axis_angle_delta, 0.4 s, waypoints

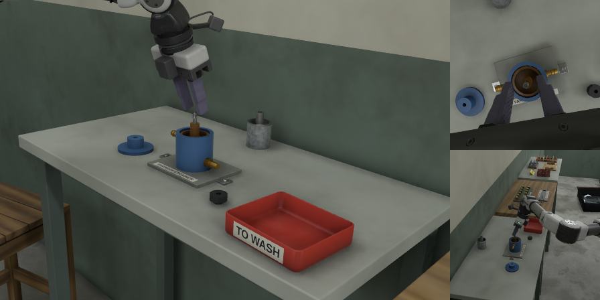R 741 181 993, 32 11 -94, 34 -94 0, 34. Camera 435 -712 1241, 36 87 -34, 93 -37 4

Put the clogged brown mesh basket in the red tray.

position: 0.0 0.0 -3.8; rotation: -0.18 -0.98 0.00 0.5
